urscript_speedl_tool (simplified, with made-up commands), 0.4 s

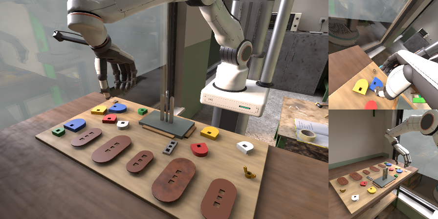R -191 285 696, -1 100 0, 26 0 97, 67, tips 22 23 177, 30 111 178, 6 111 178, -18 111 173, -39 114 155. Base. Camera 380, 1 47 88, 100 -1 0

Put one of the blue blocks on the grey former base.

speedl(in_tool([0.000, 0.000, 0.047, -0.01, -0.01, 0.11]), a=5)
rq_move(130)
set_thumb([0.000, 0.000, 0.000])
set_index([0.000, 0.000, 0.000])
set_middle([0.000, 0.000, 0.000])
set_ring([0.000, 0.000, 0.000])
set_little([0.000, 0.000, 0.000])
set_base([0.000, 0.000, 0.000])
